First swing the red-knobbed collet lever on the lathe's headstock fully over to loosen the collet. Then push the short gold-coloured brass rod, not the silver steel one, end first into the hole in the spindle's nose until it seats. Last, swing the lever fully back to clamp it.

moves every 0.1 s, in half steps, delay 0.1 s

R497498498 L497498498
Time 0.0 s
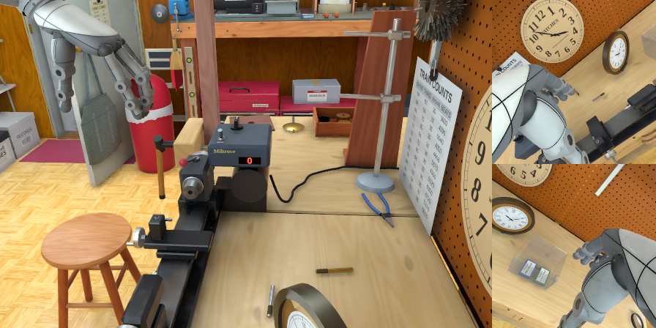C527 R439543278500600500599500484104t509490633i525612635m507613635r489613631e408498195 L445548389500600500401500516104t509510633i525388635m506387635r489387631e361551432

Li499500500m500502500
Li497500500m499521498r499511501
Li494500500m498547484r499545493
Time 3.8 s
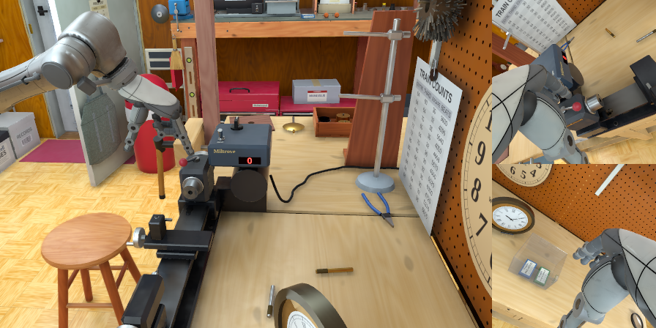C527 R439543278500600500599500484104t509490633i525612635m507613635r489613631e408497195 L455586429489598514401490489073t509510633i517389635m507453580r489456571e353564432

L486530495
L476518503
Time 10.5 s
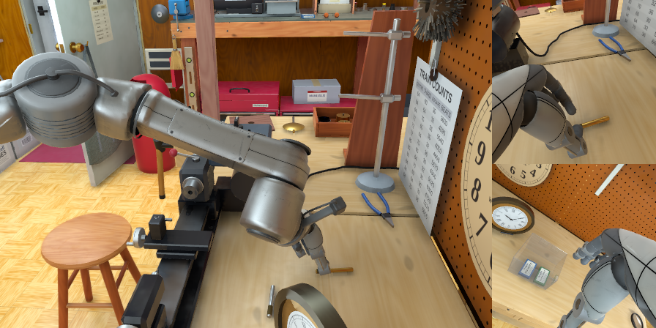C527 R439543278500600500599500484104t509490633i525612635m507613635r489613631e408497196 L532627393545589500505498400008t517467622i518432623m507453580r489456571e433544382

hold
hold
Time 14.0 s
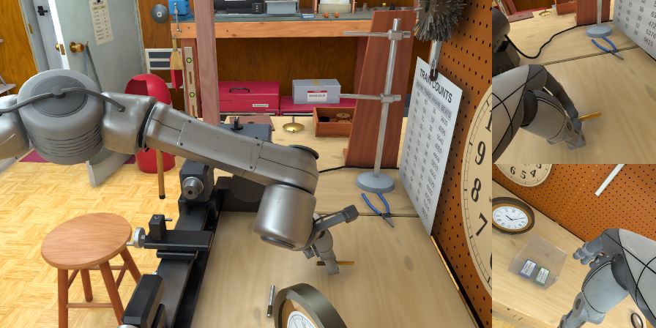C527 R439543278500600500599500484104t509490633i525612635m507613635r489613631e408497196 L536628394544590500504498400000t518458622i520440623m507452570r489454562e435548379

L497494498
L493486500497496500500
L487476501494492501500
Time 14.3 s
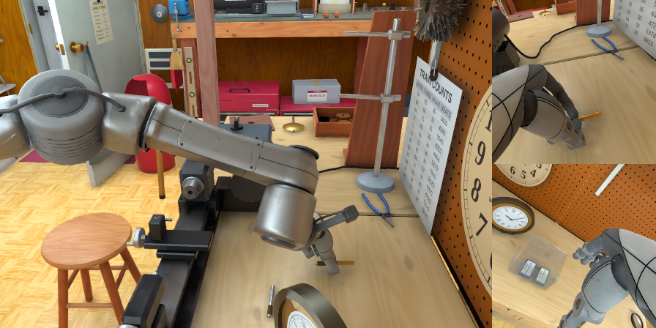C527 R439543278500600500599500484104t509490633i525612635m507613635r489613631e408497196 L536628394544590500504498400000t518458622i520440623m507452570r489454562e435547379

L478464504490484500500
L469454505486476502500
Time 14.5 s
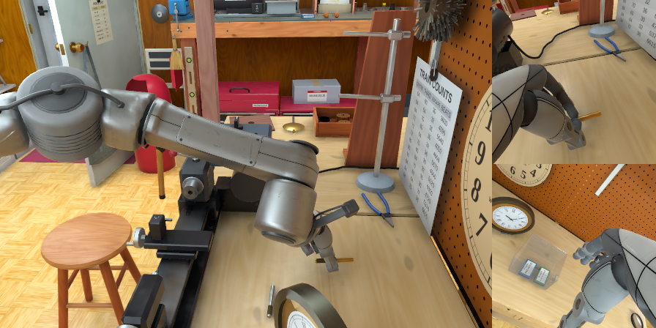C527 R439543278500600500599500484104t509490633i525612635m507613635r489613631e408497196 L535625395544590499508495400000t518458622i520440623m507452570r489454562e434545381

L459450510485470504500t500495498i500505498m500500498r500499499
L450456508485468504500t500494498i501506498
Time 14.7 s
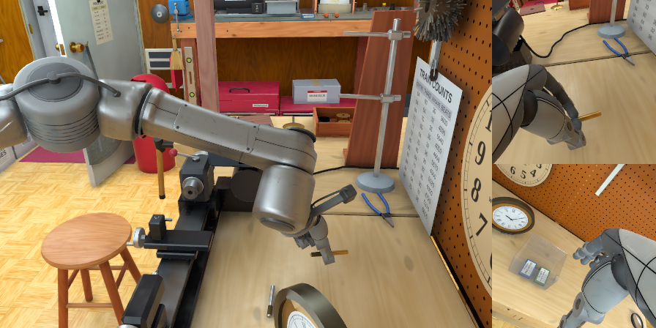C527 R439543278500600500599500484104t509490633i525612635m507613635r489613631e408497196 L531620395544590498518489402000t518458622i519440623m507452570r489454562e432542383

L446462510487466505500t500492497i501507497
L446468510488466506500t501491496i502508496r500500499
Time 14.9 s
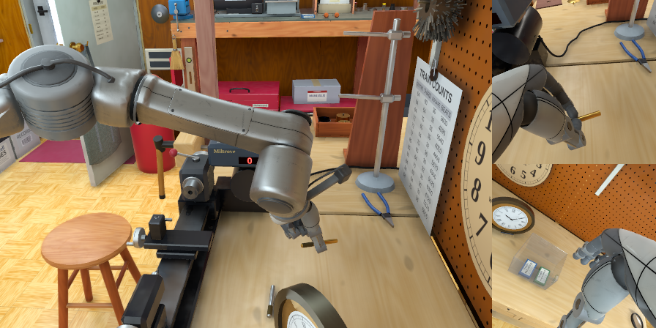C527 R439543278500600500599500484104t509490633i525612635m507613635r489613631e408497196 L526616397543590499530485406000t518458622i519441623m507452568r489453561e430539386

L441472510490464507500t501490495i502509495
L437470512490464507500t501489495i502510495
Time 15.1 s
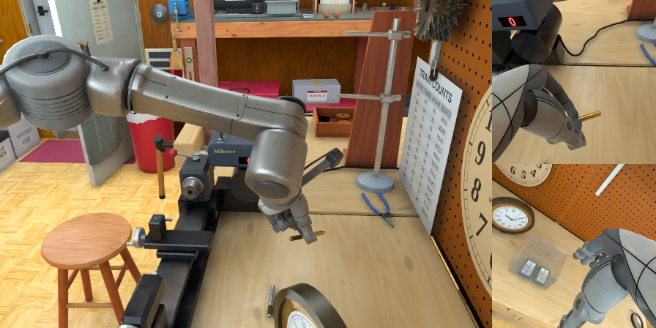C527 R439543278500600500599500484104t509490633i525612635m507613635r489613631e408497196 L520613398541591501542482411000t518458622i520441623m507452568r489453561e428536388

L436470513490464507500t501489495
L436470513490464507500t501489495
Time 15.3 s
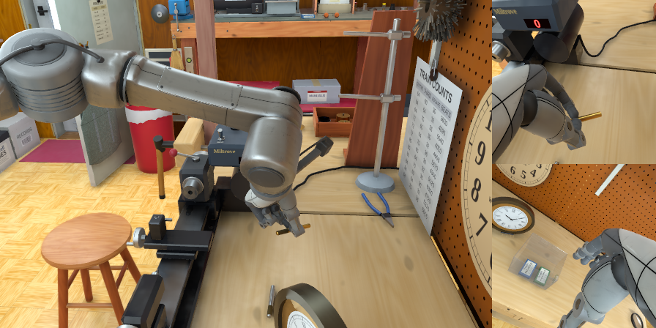C527 R439543278500600500599500484104t509490633i525612635m507613635r489613631e408497196 L514610399539592502554479418000t518457622i520441623m507452568r489453560e425534391

L438472515490464507500t501489495
L439472513490466507500t501489495
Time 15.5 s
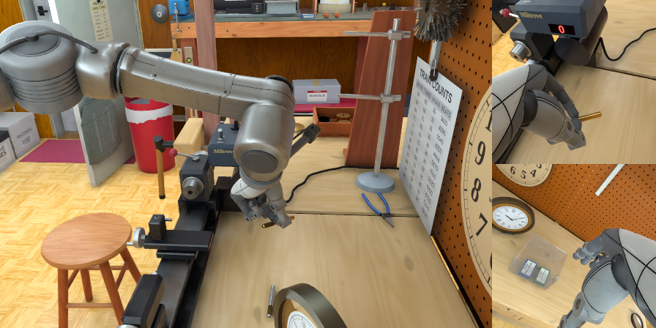C527 R439543278500600500599500484104t509490633i525612635m507613635r489613631e408497196 L507608401537593504564478427000t518457622i520441623m507452568r489453560e423532394

L437472512491466506500t501489495
L436472513491464506500t501489495
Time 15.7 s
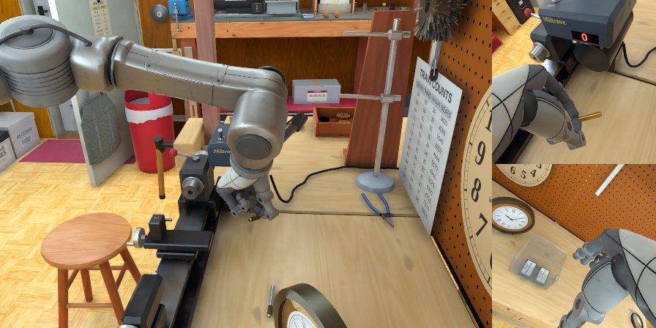C527 R439543278500600500599500484104t509490633i525612635m507613635r489613631e408497195 L501605403534594505573477436000t518457622i520441623m507452568r489453560e420531397

L438474515490464507500t501489495
L441478514490464507500t501489495
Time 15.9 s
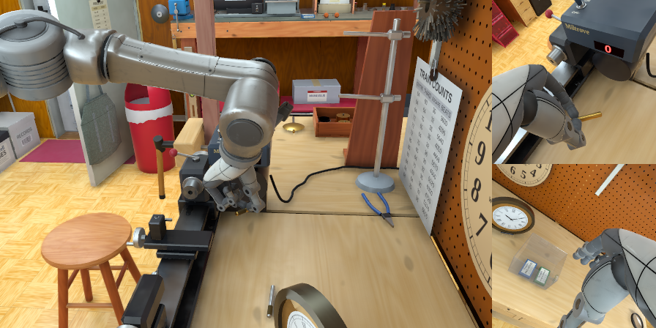C527 R439543278500600500599500484104t509490633i525612635m507613635r489613631e408497195 L494602404532594506581476447000t518457622i520441623m507452568r489453560e416530401

L440484516491464509500t501489495
L438490517493466510500
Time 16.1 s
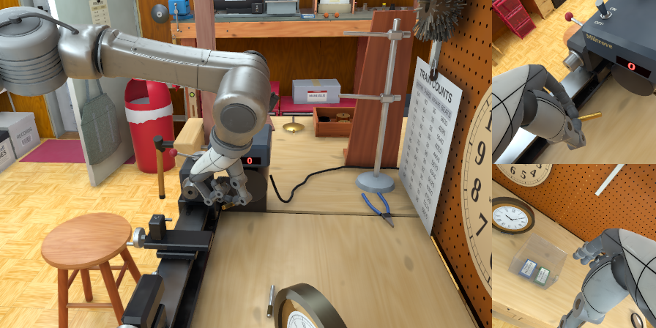C527 R439543278500600500599500484104t509490633i525612635m507613635r489613631e408497195 L488600406529595507588476459000t518457622i520441623m507452568r489453560e413529403

L437498519496466512500
L437504519498466513500
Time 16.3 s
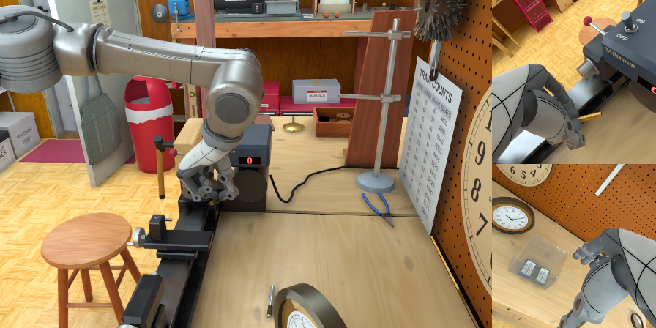C527 R439543278500600500599500484104t509490633i525612635m507613635r489613631e408497195 L482600408525597508593479471000t518457622i520441623m507452568r489453560e411530406

L442510520500466514500
L448510517501470513500e493506507
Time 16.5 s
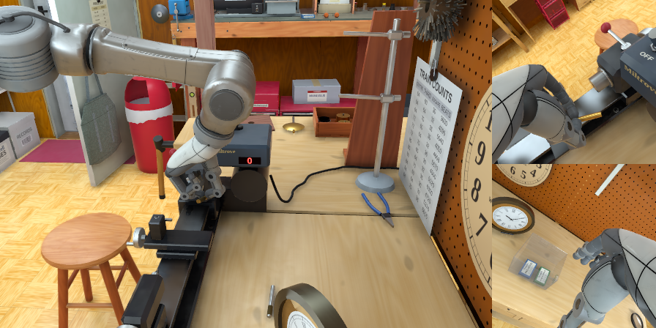C527 R439543278500600500599500484104t509490633i525612635m507613635r489613631e408497195 L475601410519598511597483483000t518457622i520441623m507452568r489453560e409530408

L462508512500478510500
L474502506499486504500t501490496i501509495m500499499
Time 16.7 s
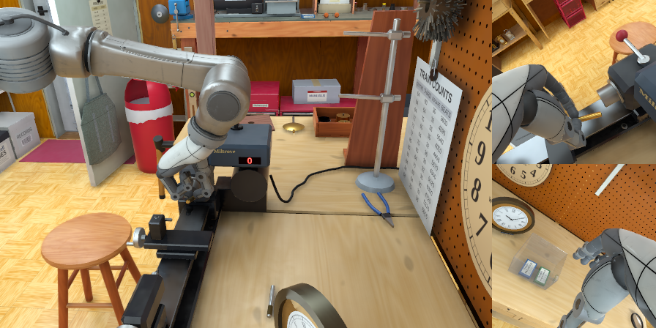C527 R439543278500600500599500484104t509490633i525612635m507613635r489613631e408498195 L470602412514598513599487493000t518457622i520441623m507452568r489453560e407530409

L485500504500494503500t501494497i501506497
Lt500495498i500504498
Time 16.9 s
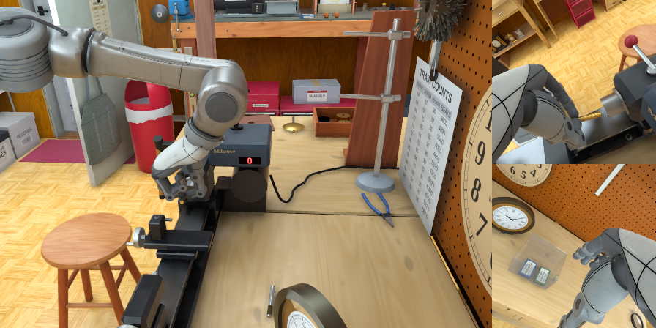C527 R439543278500600500599500484104t509490633i525612635m507613635r489613631e408498195 L468603413512598513599488498000t518458622i520441623m507451568r489453560e407530409

Lm500500501
hold
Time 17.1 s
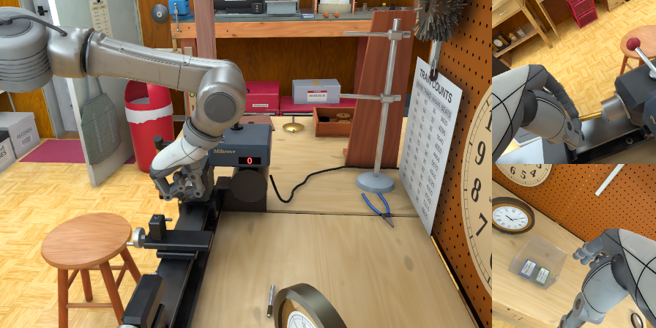C527 R439543278500600500599500484104t509490633i525612635m507613635r489613631e408498195 L468603413511598513599489498000t518458622i519440623m507451567r489453560e407531409

hold
L497498500497498500500
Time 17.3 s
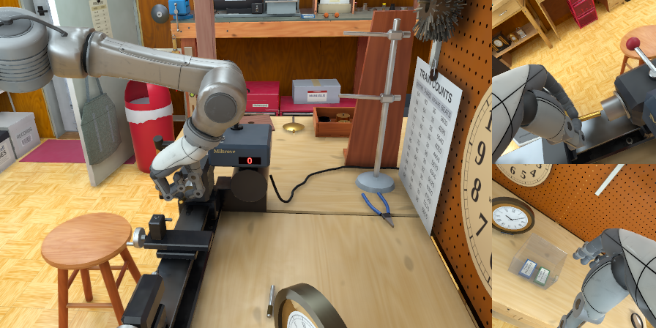C527 R439543278500600500599500484104t509490633i525612635m507613635r489613631e408498195 L468603413511599513599489497000t518458622i519440623m507451568r489453560e407531409

L498500503
L498502503497498500500
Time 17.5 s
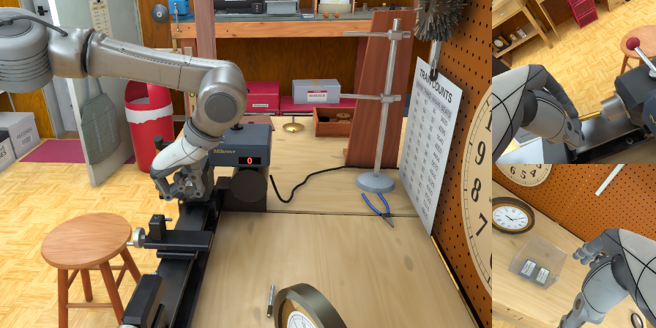C527 R439543278500600500599500484104t509490633i525612635m507613635r489613631e408498195 L467603414511599512599489498000t518458622i519440623m507451568r489453560e407531409

L499500504
L498498503
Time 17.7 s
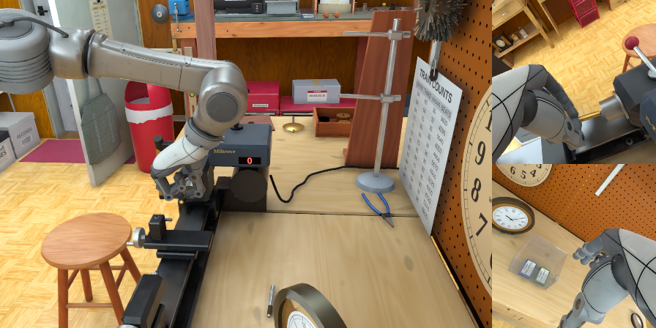C527 R439543278500600500599500484104t509490633i525612635m507613635r489613631e408498195 L468604414510599511599490499000t518458622i519440623m507451568r489453560e407531409

L498496503501500498500
L497494500
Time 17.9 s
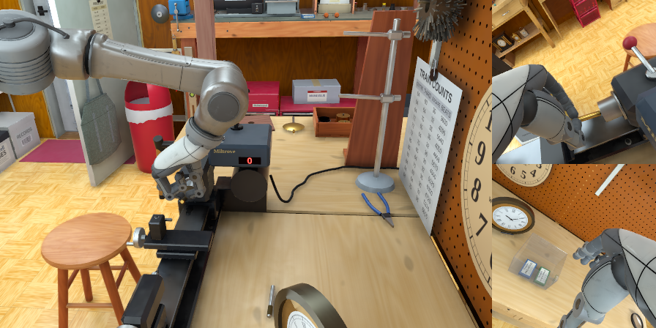C527 R439543278500600500599500484104t509490633i525612635m507613635r489613631e408498195 L468604415510599511599490499000t518458622i519440623m507451568r489453560e407531409

L497492500
L498496499508500499500
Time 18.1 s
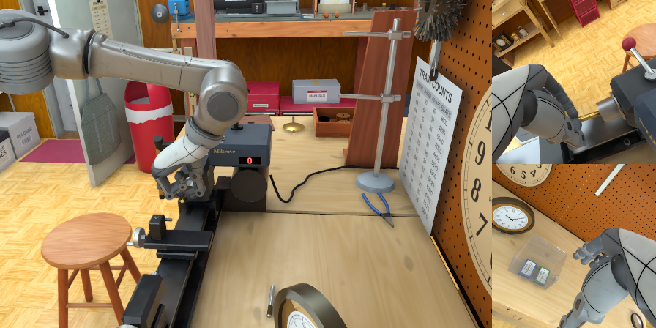C527 R439543278500600500599500484104t509490633i525612635m507613635r489613631e408498195 L468603415511599512599489499000t518458622i519440623m507451568r489453560e407531409

L497500498516500499500
L496506495524500497500
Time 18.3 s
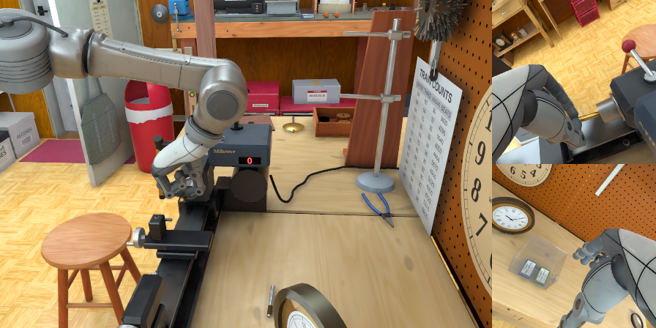C527 R439543278500600500599500484104t509490633i525612635m507613635r489613631e408498195 L468603415511598515599489499000t518458622i519440623m507451568r489453560e407531409

L496510495530500497500
L497510498531500498500
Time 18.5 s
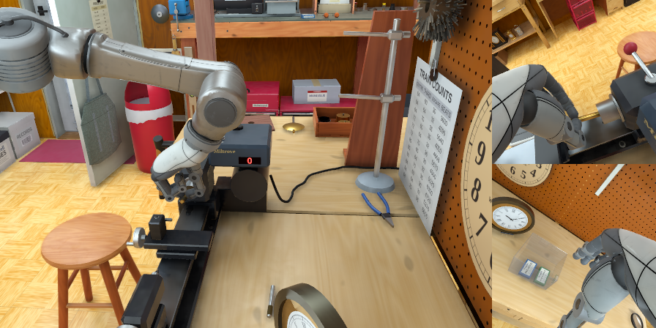C527 R439543278500600500599500484104t509490633i525612635m507613635r489613631e408498195 L468604415512596524599488498000t518458622i519440623m507451568r489453560e408530408

L499510502528500498500
L500508507521500498500
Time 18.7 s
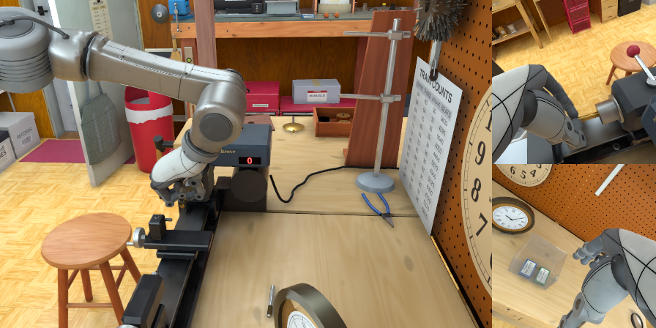C527 R439543278500600500599500484104t509490633i525612635m507613635r489613631e408498195 L468606416513593535599488496000t518458622i519440623m507451568r489453560e409531407

L498504513513500499500
L498500516506500499500
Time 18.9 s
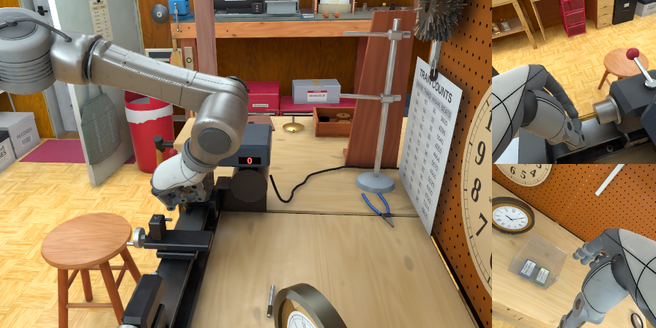C527 R439543278500600500599500484104t509490633i525612635m507613635r489613631e408498195 L468607417514590541599487495000t518458622i519440623m507451568r489453560e410531407

L498498516
L500496514
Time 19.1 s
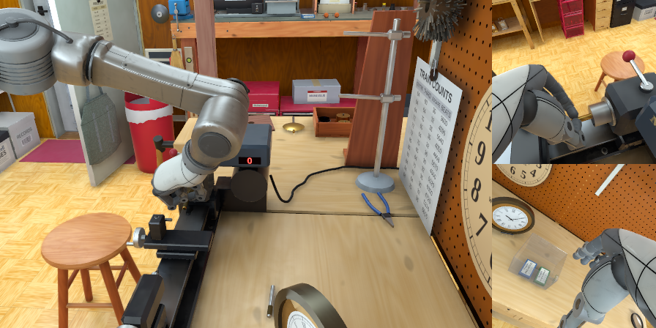C527 R439543278500600500599500484104t509490633i525612635m507613635r489613631e408498195 L468607419514589543599487495000t518458622i519440623m507451568r489453560e410531407

L499496512
L500498507
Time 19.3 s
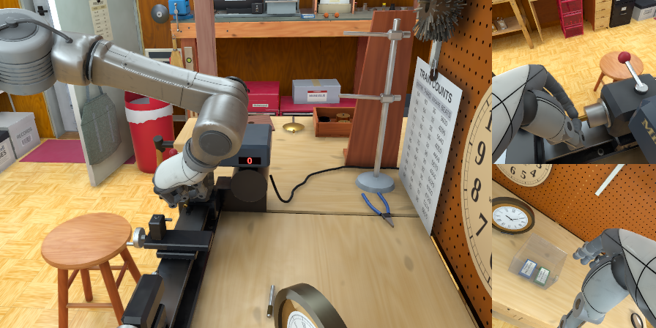C527 R439543278500600500599500484104t509490633i525612635m507613635r489613631e408498195 L468607421514589543599487495000t518458622i519440623m507451568r489453560e410531407

L498498503
hold
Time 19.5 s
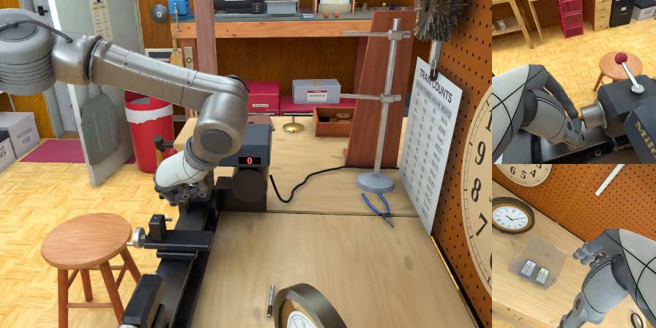C527 R439543278500600500599500484104t509490633i525612635m507613635r489613631e408498195 L468607422514589543599487495000t518458622i519440623m507451568r489453560e410531407

Lt500494498i501506498
Lt500493497i501507497
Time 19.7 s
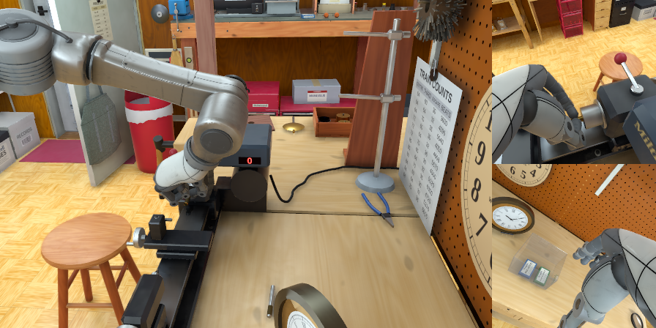C527 R439543278500600500599500484104t509490633i525612635m507613635r489613631e408498195 L468607422514589543599487495000t518458622i519440623m507451568r489453560e410531407

Lt500492497i501508496
L499498502t500493497i501506497
